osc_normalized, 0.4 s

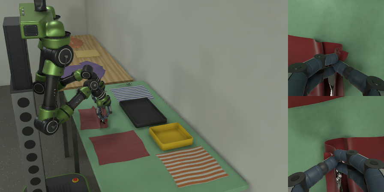R 332 -120 63, 0 0 -100, -99 12 0, 0, tips 0 -6 143, 12 5 145, -12 6 145. L 352 113 63, 0 0 -100, 100 -7 0, 0, tips 0 5 142, 12 -6 144, -12 -7 145. Base. Camera -42 -1776 1014, 32 84 -43, 94 -35 3

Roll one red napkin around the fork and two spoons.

[-0.072, 0.011, -0.083, 0.000, -0.001, 0.014, 1.00, 0.000, 0.000, 0.000, 0.000, 0.000, 0.000, 0.000, 0.000, 0.000, -0.076, 0.007, -0.081, 0.012, -0.005, -0.001, 1.00, 0.000, 0.000, 0.000, 0.000, 0.000, 0.000, 0.000, 0.000, 0.000, 0.000, 0.000, 0.000]
